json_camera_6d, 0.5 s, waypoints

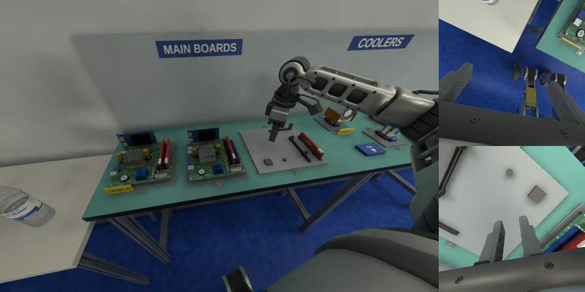R 191 -37 515, 0 74 68, -49 59 -64, 23. L -447 46 205, 0 74 68, 92 -27 29, 110. Base. Camera 407, 0 -74 -68
{"right": {"position": [0.191, -0.037, 0.515], "rotation": [0.870, 0.333, -0.362, -0.492, 0.587, -0.642], "gripper": 0.023}, "left": {"position": [-0.447, 0.046, 0.205], "rotation": [-0.395, -0.621, 0.678, 0.919, -0.267, 0.290], "gripper": 0.110}, "base": [0.000, 0.000, 0.000]}

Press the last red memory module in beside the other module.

{"right": {"position": [0.254, -0.040, 0.526], "rotation": [0.963, -0.183, 0.197, 0.269, 0.651, -0.710], "gripper": 0.023}, "left": {"position": [-0.447, 0.046, 0.206], "rotation": [-0.394, -0.621, 0.678, 0.919, -0.267, 0.291], "gripper": 0.110}, "base": [0.000, 0.000, 0.000]}
